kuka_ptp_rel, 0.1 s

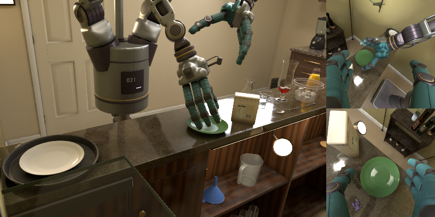R joints -13 47 -3 103 126 -7 -72, 818 34 74, 45 27 -85, 64 -76 10, 182, tips 0 -107 232, 37 104 235, 0 104 235, -37 104 234. L joints 8 20 -9 107 48 56 -4, 688 148 324, 27 -77 -58, -77 -53 35, 202, tips 0 120 232, 37 -117 234, 0 -117 234, -37 -117 234. Torso joints 247. Camera 1565 -679 525, -77 50 -40, 52 85 5

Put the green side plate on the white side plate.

R: PTP_REL {A1 -0.07, A2 0.29, A3 -0.16, A4 -0.17, A5 -0.08, A6 0.17, A7 0.12}
